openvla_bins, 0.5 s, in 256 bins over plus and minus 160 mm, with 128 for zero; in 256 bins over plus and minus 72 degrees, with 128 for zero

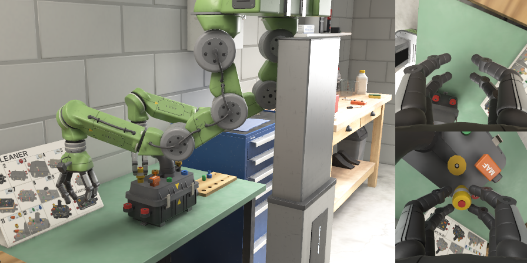R -208 140 1632, 0 97 23, 17 23 -96, 26, tips 18 -22 146, 18 21 146, -18 19 145, -18 -21 147. L -354 200 1346, 0 97 23, -96 -7 28, 32, tips 18 24 146, 18 -24 147, -18 -24 147, -18 24 147. Base. Camera 1480, 1 -97 -23

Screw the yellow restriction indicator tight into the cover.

122 126 129 128 128 128 48 128 130 128 128 127 128 128 128 128 128 128 128 128 128 128 128 128 128 65 128 128 128 128 128 128 128 128 128 128 128 128 128 128 128
